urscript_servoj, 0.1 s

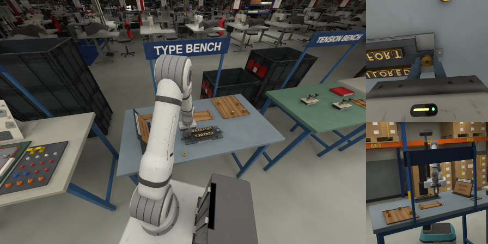R joints 92 36 116 0 28 152, 42 -471 51, 0 0 -100, 90 44 0, 27. Torso joints 594. Base. Head -77 46. Camera -58 72 747, 16 -68 -72, -97 -23 0
servoj([1.6087, 0.6328, 2.0265, -0.0030, 0.4844, 2.6516])
rq_move(193)
set_torso([0.594])
set_base([0.000, 0.000, 0.0000])
set_head([-1.3371, 0.8004])

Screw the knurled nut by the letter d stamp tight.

servoj([1.6089, 0.6333, 2.0262, -0.0028, 0.4843, 2.6995])
rq_move(255)
set_base([0.000, 0.000, 0.0007])
